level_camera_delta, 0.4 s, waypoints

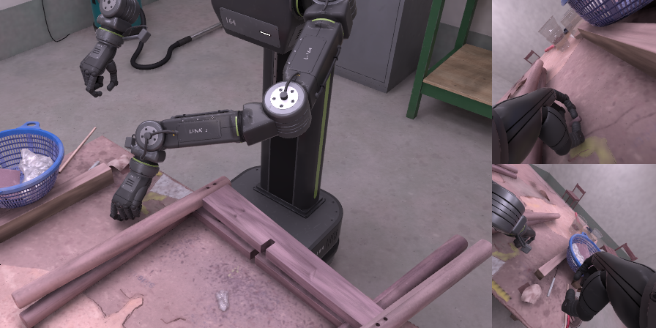R -332 641 1069, 0 100 -1, -58 0 -82, 9, tips 15 24 90, 15 55 91, 5 36 62, -8 34 56, -18 33 50. L -262 838 855, 1 100 0, 58 0 82, 0, tips 15 -29 90, 18 -47 92, 5 -37 53, -9 -36 47, -18 -35 43. Camera 836, 0 62 78, 100 0 0

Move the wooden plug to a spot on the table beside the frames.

R500500500500500500500t500500500i500500500m499500500r500500500l500500500 L500500500500500500513t499508501i497488500m500501506r500502505l500501505
